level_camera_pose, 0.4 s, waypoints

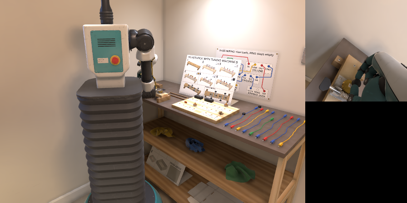R -89 422 1583, 0 100 0, -65 0 76, 5, tips 18 32 106, 18 60 108, 6 44 66, -10 42 58, -21 41 53. Base. Camera 510, -1 35 94, 100 2 0
R478606646500600500435500576005t500500500i500500500m500500500r500500500l500500500 B500500500

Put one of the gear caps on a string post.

R477607646499600501435499576002t500501499i501497498r500499501l500500501
